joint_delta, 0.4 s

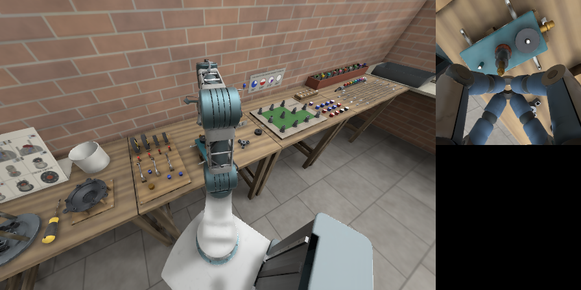R joints 57 -13 -2 103 2 79 55, 374 -360 1082, 0 -1 -100, -20 -98 1, 15, tips 0 -18 153, 17 0 153, 0 16 152, -17 0 153. Torso joints 585. Base. Head -54 46. Camera -13 98 1557, 40 -56 -72, -81 -59 0

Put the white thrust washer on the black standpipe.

R486498484532491488524485t500525484i462500469m500464470r538500469 B500500500
